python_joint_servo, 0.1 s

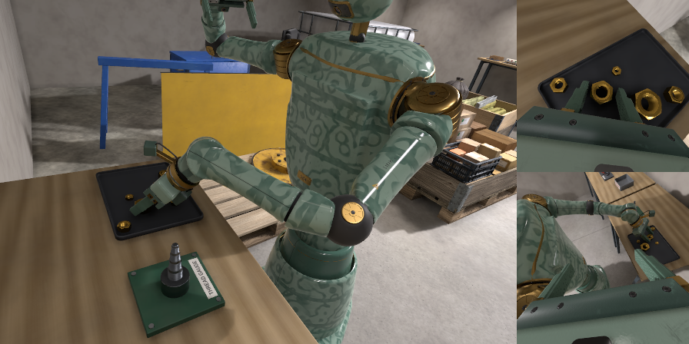R joints 76 71 -7 123 -78 112 -43, 301 -240 389, 13 77 -62, 98 -20 -4, 110. L joints 66 15 -64 85 -153 69 -7, 607 -38 23, 47 -50 -73, -74 -67 -2, 50. Torso joints 294. Camera 763 568 476, -53 -69 -50, -83 54 13
right.servo_j([1.330, 1.241, -0.131, 2.145, -1.358, 1.963, -0.750])
right.gripper.move(0.110)
left.servo_j([1.148, 0.265, -1.114, 1.491, -2.674, 1.213, -0.114])
left.gripper.move(0.050)
torso.move(0.294)

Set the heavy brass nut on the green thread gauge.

left.servo_j([1.148, 0.268, -1.113, 1.494, -2.672, 1.214, -0.115])
left.gripper.move(0.010)
